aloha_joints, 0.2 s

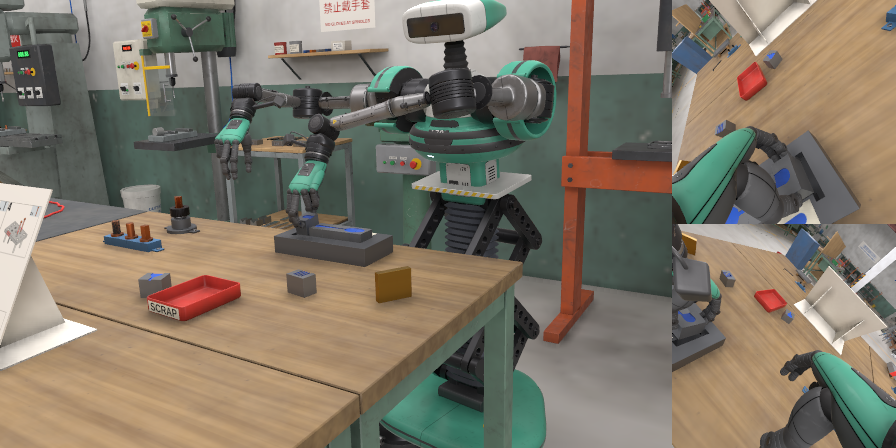R joints 85 80 -69 103 91 -63 -2, 521 -346 178, 0 0 -100, 91 42 0, 78, tips 15 0 124, 24 93 126, 6 94 125, -10 40 66, -22 40 59. L joints 106 -1 -106 80 72 -77 96, 504 -119 79, -14 -3 -99, -97 -18 15, 43, tips 16 -18 124, 24 -76 126, 7 -76 125, -10 -43 56, -22 -42 51. Torso joints 254. Base. Camera 1507 1009 444, -68 -69 -25, -70 71 -5
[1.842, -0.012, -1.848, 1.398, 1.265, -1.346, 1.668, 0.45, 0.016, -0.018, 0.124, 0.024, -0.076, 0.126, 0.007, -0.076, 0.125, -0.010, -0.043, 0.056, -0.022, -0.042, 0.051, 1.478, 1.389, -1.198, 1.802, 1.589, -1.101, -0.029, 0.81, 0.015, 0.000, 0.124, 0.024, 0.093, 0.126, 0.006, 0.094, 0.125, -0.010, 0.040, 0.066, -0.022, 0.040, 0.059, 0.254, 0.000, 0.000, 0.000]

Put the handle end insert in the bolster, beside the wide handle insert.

[1.848, -0.011, -1.864, 1.424, 1.229, -1.343, 1.703, 0.30, 0.021, -0.062, 0.107, 0.022, -0.051, 0.119, 0.006, -0.055, 0.117, -0.010, -0.044, 0.056, -0.022, -0.042, 0.051, 1.478, 1.390, -1.198, 1.803, 1.589, -1.100, -0.028, 0.82, 0.015, 0.000, 0.124, 0.024, 0.094, 0.126, 0.006, 0.094, 0.125, -0.010, 0.041, 0.066, -0.021, 0.039, 0.059, 0.254, 0.000, 0.000, 0.000]
